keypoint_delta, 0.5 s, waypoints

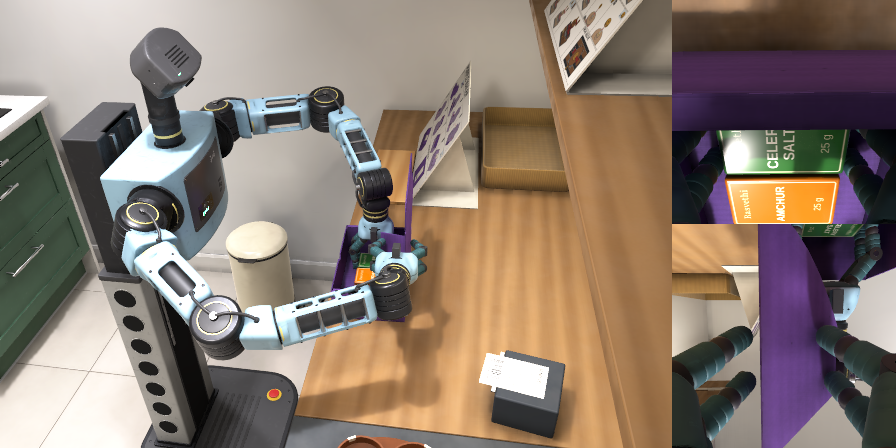R 87 806 1032, 15 29 94, -99 1 15, 41, tips 18 -28 131, 19 29 131, -19 38 131, -19 -29 131. L 45 962 1200, 0 100 -1, 99 0 -17, 81, tips 19 48 131, 19 -50 131, -19 -49 131, -19 49 131. Base. Camera 1838, -3 58 82, 100 6 0

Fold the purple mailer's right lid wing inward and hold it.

R510500514490500502510500498t500510500i500498500m500500500r500509500 L500508500485500504514500499t500473497i500543494m500542494r500460494 B500500500
